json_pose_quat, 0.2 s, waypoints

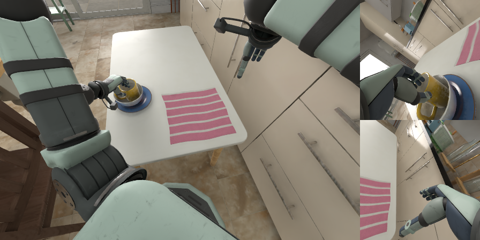R 518 72 867, 0 0 -100, 100 0 0, 81, tips 13 -10 103, 18 89 104, 3 90 105, -11 90 102. L 363 488 672, 40 8 -91, -89 -19 -40, 27, tips 13 -20 105, 18 -59 106, 3 -59 105, -11 -59 102. Camera 112 41 1128, 46 29 -84, 54 -84 0
{"right": {"position": [0.518, 0.072, 0.867], "rotation": [0.000, 0.707, 0.707, -0.002], "gripper": 0.081, "thumb": [0.013, -0.010, 0.103], "index": [0.018, 0.089, 0.104], "middle": [0.003, 0.090, 0.105], "ring": [-0.011, 0.090, 0.102]}, "left": {"position": [0.363, 0.488, 0.672], "rotation": [0.158, -0.760, 0.616, -0.133], "gripper": 0.027, "thumb": [0.013, -0.020, 0.105], "index": [0.018, -0.059, 0.106], "middle": [0.003, -0.059, 0.105], "ring": [-0.011, -0.059, 0.102]}}

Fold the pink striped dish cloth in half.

{"right": {"position": [0.518, 0.071, 0.867], "rotation": [0.000, 0.707, 0.707, -0.001]}, "left": {"position": [0.355, 0.486, 0.712], "rotation": [0.158, -0.760, 0.616, -0.134], "thumb": [0.012, -0.020, 0.105], "index": [0.018, -0.059, 0.105], "middle": [0.004, -0.059, 0.105]}}
